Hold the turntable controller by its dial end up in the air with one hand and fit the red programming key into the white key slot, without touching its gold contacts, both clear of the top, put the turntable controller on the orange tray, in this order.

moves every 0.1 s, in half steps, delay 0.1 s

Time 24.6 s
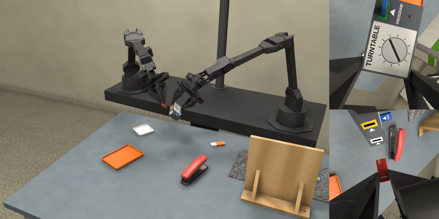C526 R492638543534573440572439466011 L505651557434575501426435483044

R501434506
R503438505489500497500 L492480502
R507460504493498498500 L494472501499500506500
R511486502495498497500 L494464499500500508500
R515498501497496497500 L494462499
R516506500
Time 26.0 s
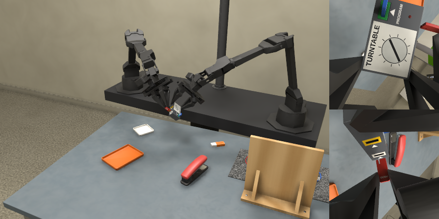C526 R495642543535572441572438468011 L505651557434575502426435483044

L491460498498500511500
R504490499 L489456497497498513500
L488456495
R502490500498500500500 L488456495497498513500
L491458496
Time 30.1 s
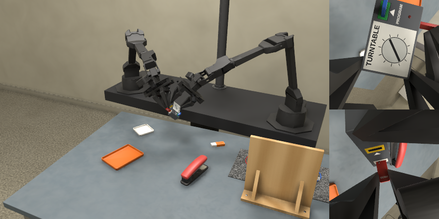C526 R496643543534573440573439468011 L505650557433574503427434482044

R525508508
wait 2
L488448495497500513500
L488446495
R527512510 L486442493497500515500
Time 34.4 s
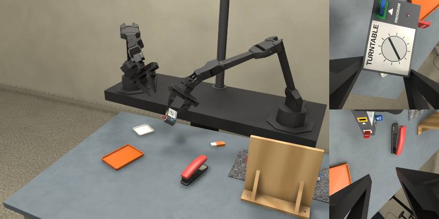C526 R480629550535573441572439468030 L502661558454589502411454503044

L503552489472518459500
L506548484469516458500
L507544480469512458500
L510540475468510460500
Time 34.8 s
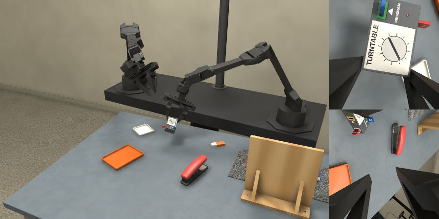C526 R480629550535573441572439468030 L504672556476597491404478517044

L512538472468506462500
L510540475472504470500
L506542480478502477500
L501542487487502487500
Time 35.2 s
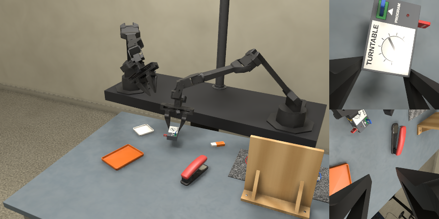C526 R480629550535573441572439468030 L507680552497597477402502522044

L499536494
L496520499
hold
hold
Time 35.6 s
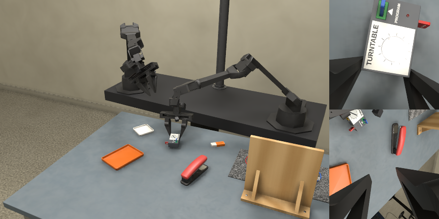C526 R480629550535573441572439468030 L507687551502596473403508522044

hold
L496494501497500503500
L496496499495500503500
L496500499492500502500
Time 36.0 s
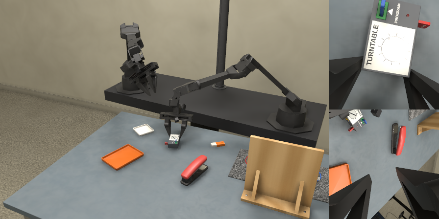C526 R480629550535573441572439468030 L507688551501596473403508522044

L496504499490500502500
L496506499488500503500
L496508501489500505500
L496506501491500504500
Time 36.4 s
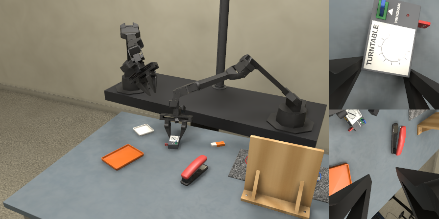C526 R480629550535573441572439468030 L507689551501595468403508521044

L498506500493502504500
hold
hold
hold
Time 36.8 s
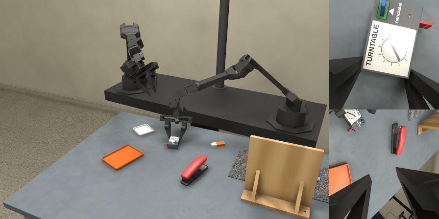C526 R480629550535573441572439468030 L507690550500594465403508521044

L499498504500500500510
L499498504500500500509
hold
hold
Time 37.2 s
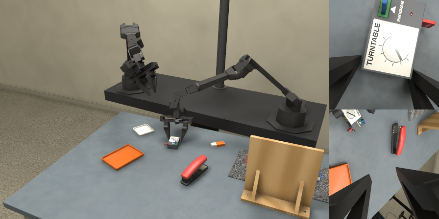C526 R480629550535573441572439468030 L507691551500593465403508521053

L495484503499500502500
L488452503500500508500
L482414504499502513503
L487386505
R498450509 L498364507499502513500
R506480507497498503500 L519356510
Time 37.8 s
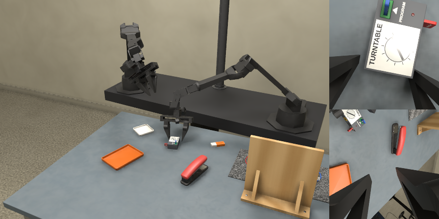C526 R480629550535573441572439468030 L508688551501593464403509521057

R517514504502496510524 L549370515499500515504
R536540506507494521500 L583392521
R554562510509492531519 L607410528
R565572513509488537500 L623420532
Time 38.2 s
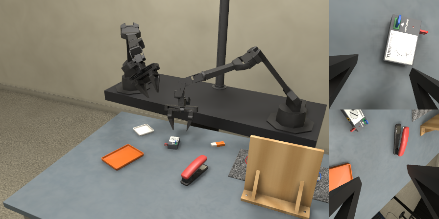C526 R482633551531576444576444467065 L517676553500593464403508521061

R570570516508486541500 L633428532498502511504
R569570520504486544500 L636430533
R569568520503486545500 L635434531
R567564523499486546500 L631438530
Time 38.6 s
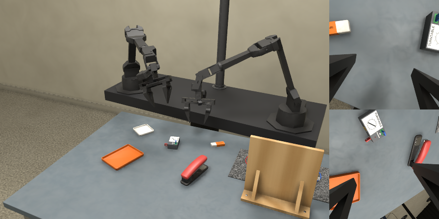C526 R492647554517585450588464469066 L538670557499593464403507521065

R567560523497486546500 L626444527500500510500
R564554519494486545500 L604452522
R560554517491486541500 L578458518500500508500
R549558509491488533500 L548468513
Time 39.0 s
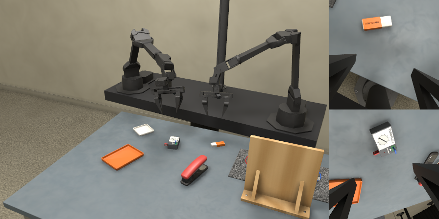C526 R501659558499587451596487475066 L557665561499593464402506521065

R537564501492490525500
R521560495 L509478504
R508546490
R500528492
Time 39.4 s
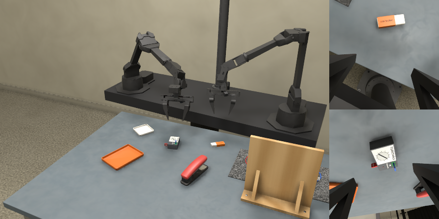C526 R506669559490585449598499480066 L561664562498593464402506521065

hold
hold
hold
R499500486496502499500
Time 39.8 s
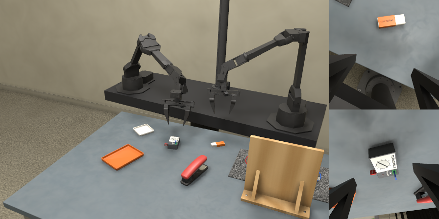C526 R506672559490585448598500480066 L561664562498593464402506521065

R501510477493502498500
R497532464491502496500
R497546455
R497554455491500496500
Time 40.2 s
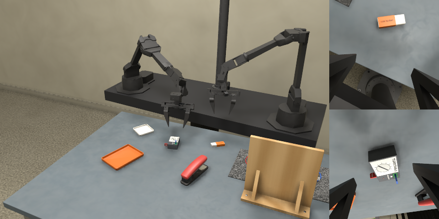C526 R506677557490584448598499480066 L561664562498593464402506521065

R498554466
R499542478
R499530486
R500512490496500499500
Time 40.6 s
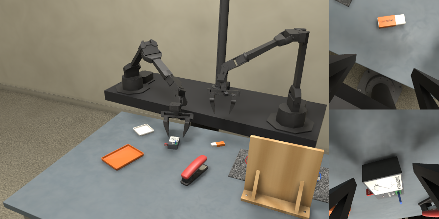C526 R505687553490584446598498480066 L561664562498593464402506521065

hold
hold
hold
R498486490498500499500
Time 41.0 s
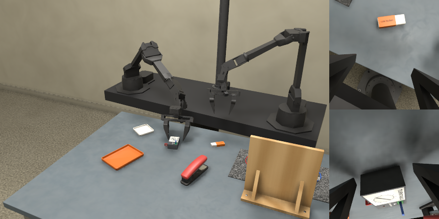C526 R505690553490584446598498480066 L561664562498593464402506521065

R497482486
R494480485499502496500
R494478483
R494480485
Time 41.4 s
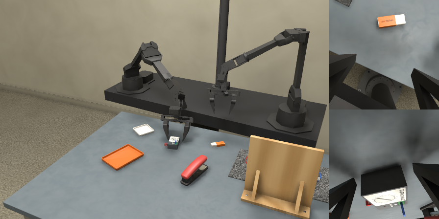C526 R505689552491584447598498479066 L561664562498593464402506521065

hold
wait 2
R499482488
R498482484498500499460
R498482484498500499460
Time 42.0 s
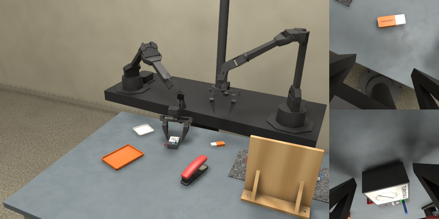C526 R504689552491584447598498479066 L561664562498593464402506521065

R499482486496500499460
R499482488496500499490
R499476488496500499490
R503444485491500498490
R504408481488500495500
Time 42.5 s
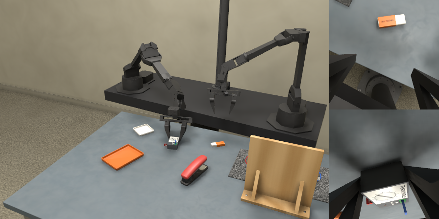C526 R504689551491584447598498479044 L561664562498593464402506521065

R496382476488502495500
R485364471
R456378455488506495500
R429410443493510496500
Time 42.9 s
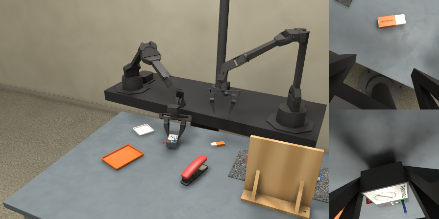C526 R502684550490585448598499479044 L561664562498593464402506521065

R401432431495514497500
R383446425495514497500
R371462426496514499500
R364474432498514499500
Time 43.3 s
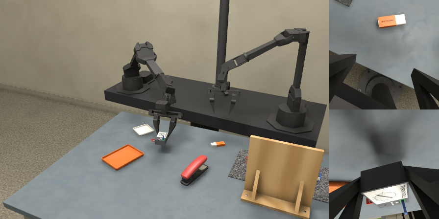C526 R486678541487585449596499473044 L561664562498593464402506521065

R361472437498514499500
R361470443495514497500
R362472449495514497500
R365476452495512497500
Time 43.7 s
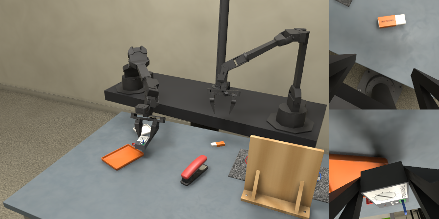C526 R466677532484585450594498467044 L561664562498593464402506521065

R383486460496510499500
R408498469494508499500
R441510479494506499500
R468514487496504499500
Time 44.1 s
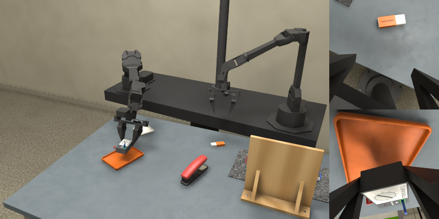C526 R450679528482585451593498462044 L561664562498593464402506521065

R486506491
hold
hold
hold
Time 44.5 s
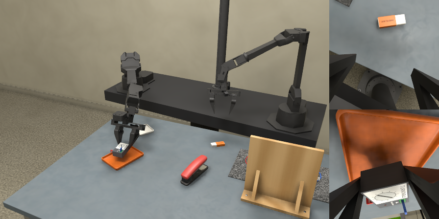C526 R449682528482585451592498462044 L561664562498593464402506521065

R502468489490500500500
R507460488484500500500
R506490492485498499500
R509518496490498500500
R507512494
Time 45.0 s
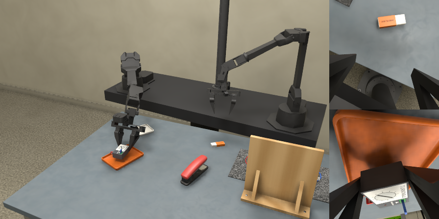C526 R449686528482585450592497462044 L562664562498593464402506521065

R506502492
R504498493
R505494495
hold
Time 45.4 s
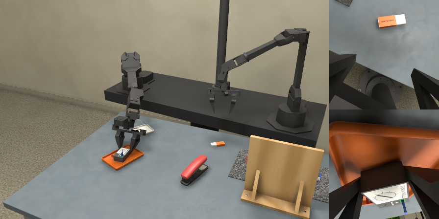C526 R449688528482583448592497462044 L562664562498593464402506521065

hold
R502462489494500499500
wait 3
R502462489492500500510
R502462489492500500509
hold
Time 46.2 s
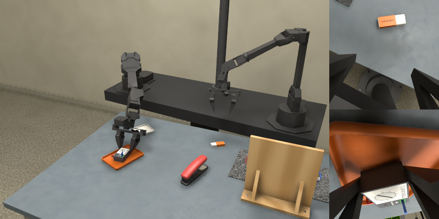C526 R449688528481583448592497462054 L562664562498593464402506521065

R502462489
R503452489494498499503
R505426486489498498500
R507402488487498497504
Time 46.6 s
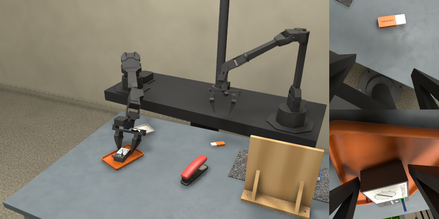C526 R449688528482583448593497462056 L562664562498593464402506521065

R506380499
R506358515485498499504
R505346536
R506344552485498499500
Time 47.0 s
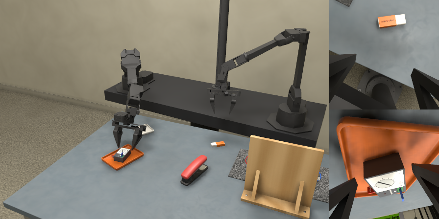C526 R449681531482583448593497463064 L562664562498593464402506521065

R509346562
R509354562
R510368551
R509390537
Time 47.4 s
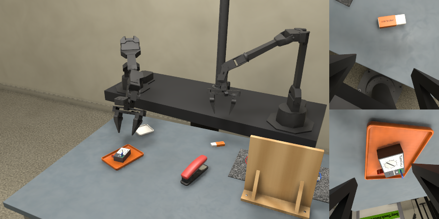C526 R450668541482583447593496463064 L562664562498593464402506521065

R507412521487500499500
hold
hold
hold
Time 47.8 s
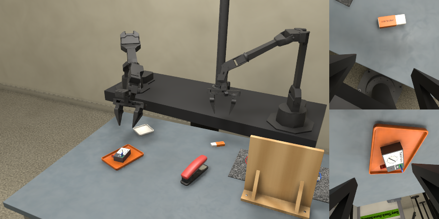C526 R450664544482583447593496463064 L562664562498593464402506521065

hold
hold
hold
hold
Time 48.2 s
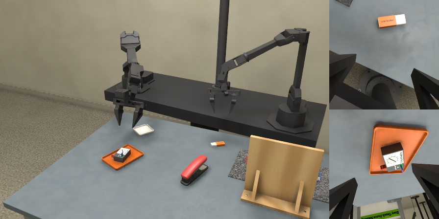C526 R450664544482583447593496463064 L562664562498593464402506521065

hold
hold
hold
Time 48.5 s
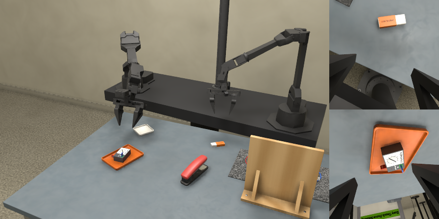C526 R450664544482583447593496463064 L562664562498593464402506521065

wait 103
R502442493
hold
hold
hold
hold
hold
hold
hold
hold
hold
hold
hold
hold
hold
hold
hold
hold
hold
hold
hold
hold
hold
hold
hold
hold
hold
hold
hold
hold
hold
hold
hold
hold
hold
hold
hold
hold
hold
hold
hold
done
